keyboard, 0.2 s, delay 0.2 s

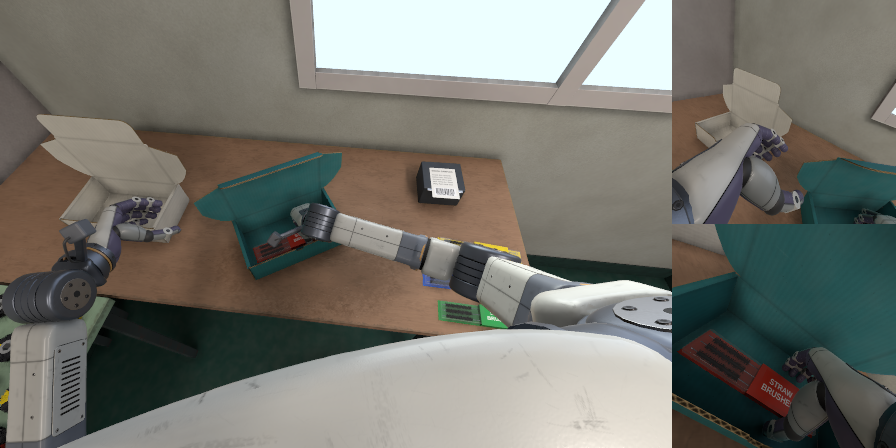R -91 702 418, -1 100 0, -42 0 91, 76, tips 15 2 124, 21 94 125, 4 92 125, -13 89 122, -27 91 109. L -350 482 326, 53 61 59, 68 10 -72, 59, tips 16 -10 125, 21 -83 126, 4 -84 126, -13 -84 122, -28 -86 109. Base. Head -14 57. Camera 718, 0 84 54, 100 0 0

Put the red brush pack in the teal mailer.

R> d1 r29 s1 x18 thumb 1 11 0 index 0 -5 1 middle 0 -7 0 L> x1
